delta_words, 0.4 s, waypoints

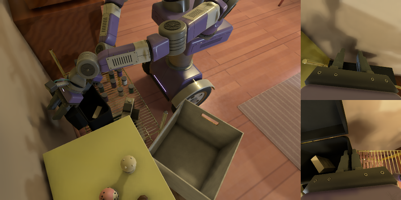R -289 712 492, -56 70 -45, -63 0 78, 12. L -311 581 304, -61 67 -42, -60 -6 79, 38. Camera 1287, 5 85 53, 100 -6 0

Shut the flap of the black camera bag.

R right 0 tipaway 0 close 4 L right 39 up 13 away 31 tipaway 0
